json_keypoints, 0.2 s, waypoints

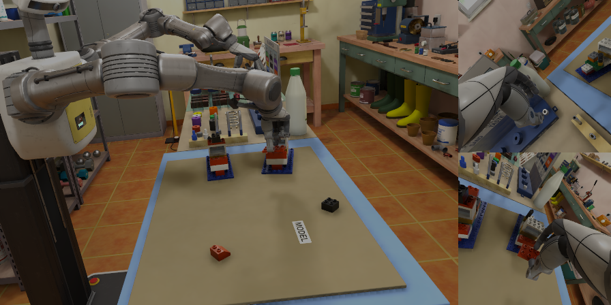R 711 -154 111, 0 0 -100, 45 89 0, 13, tips 16 30 123, 18 71 124, 7 48 73, -11 45 65. L 684 272 228, 0 0 -100, -98 21 0, 44, tips 14 -21 134, 26 -81 135, 7 -81 135, -11 -44 71. Base. Camera 575 -1170 520, 0 93 -37, 99 -4 -9
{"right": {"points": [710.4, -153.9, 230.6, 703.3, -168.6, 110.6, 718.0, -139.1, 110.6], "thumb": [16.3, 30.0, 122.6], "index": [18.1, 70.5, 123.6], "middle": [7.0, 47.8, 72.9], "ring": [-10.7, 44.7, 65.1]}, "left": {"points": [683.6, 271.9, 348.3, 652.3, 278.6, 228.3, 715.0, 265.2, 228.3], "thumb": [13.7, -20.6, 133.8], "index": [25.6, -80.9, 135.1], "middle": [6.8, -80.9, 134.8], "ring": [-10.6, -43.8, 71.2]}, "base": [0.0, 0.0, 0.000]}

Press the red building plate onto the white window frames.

{"right": {"points": [720.4, -108.2, 250.5, 717.0, -117.6, 130.5, 724.0, -98.9, 130.5], "thumb": [17.3, 44.0, 118.6], "index": [20.1, 57.5, 118.6], "middle": [7.0, 47.8, 72.8], "ring": [-10.7, 44.7, 63.5]}, "left": {"points": [683.8, 272.0, 348.1, 652.6, 278.6, 228.1, 715.0, 265.3, 228.1], "thumb": [13.4, -20.0, 133.8], "index": [25.8, -81.5, 135.2], "ring": [-10.7, -44.1, 70.5]}, "base": [-0.2, -0.1, 0.000]}
